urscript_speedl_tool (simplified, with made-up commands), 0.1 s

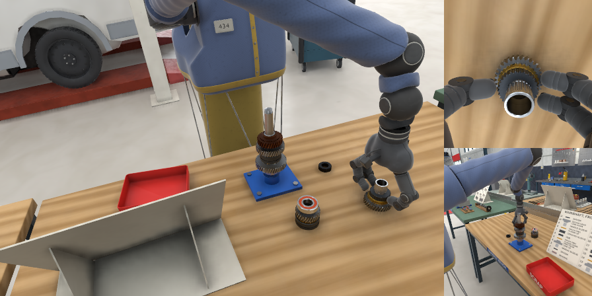R 328 598 561, 1 100 0, -40 0 92, 50, tips 0 -37 160, 15 35 162, -15 35 162. Base. Camera 631, -8 58 81, 99 13 0

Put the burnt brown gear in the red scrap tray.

speedl(in_tool([0.002, -0.002, -0.107, 0.00, 0.00, 0.00]), a=5)
rq_move(170)
set_thumb([0.000, 0.000, 0.000])
set_index([0.000, 0.000, 0.000])
set_middle([0.000, 0.000, 0.000])
set_base([0.000, 0.000, 0.00])
